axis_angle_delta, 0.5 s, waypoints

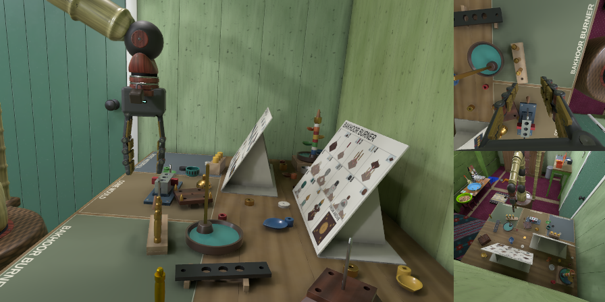R 455 29 167, 0 1 -100, -99 -13 0, 54. Base. Camera 658 -678 374, -2 97 -22, 100 3 6

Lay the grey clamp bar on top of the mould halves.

position: 7.0 -9.1 -0.9; rotation: -0.01 0.00 -1.00 35.0
base: 0.0 0.0 0.0
